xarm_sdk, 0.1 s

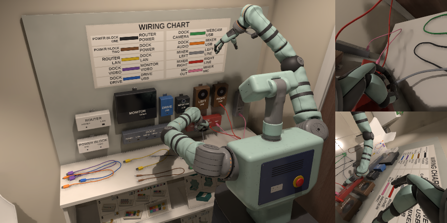R 534 -82 606, 44 -29 -85, 27 94 -18, 81, tips 13 -10 103, 18 89 104, 3 90 105. L 622 -35 78, 33 0 -94, 0 100 0, 0, tips 15 -30 91, 17 -46 91, 6 -38 53. Base. Camera -504 613 921, 82 -31 -48, -35 -94 1
right.set_servo_cartesian([533.7, -82.2, 606.1, -167.7, 29.8, 170.1])
right.set_gripper_position(850)
right.move_thumb(12.6, -10.4, 103.3)
right.move_index(17.8, 89.0, 104.3)
right.move_middle(3.4, 89.6, 105.3)
left.set_servo_cartesian([622.0, -35.5, 78.0, -179.7, 19.5, -179.8])
left.set_gripper_position(0)
left.move_thumb(14.6, -29.7, 90.6)
left.move_index(17.3, -46.0, 91.0)
left.move_middle(5.6, -38.4, 52.8)
base.move(0.0, 0.0, 0.0)

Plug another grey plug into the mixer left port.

right.set_servo_cartesian([534.6, -82.2, 605.7, -167.7, 29.8, 170.2])
right.move_thumb(12.6, -10.3, 103.3)
left.set_servo_cartesian([623.1, -35.4, 78.0, -179.7, 19.5, -179.7])
left.move_thumb(17.6, -41.7, 84.6)
left.move_index(18.3, -34.0, 83.0)
left.move_middle(5.6, -38.4, 52.9)
base.move(0.0, -0.1, 0.0)
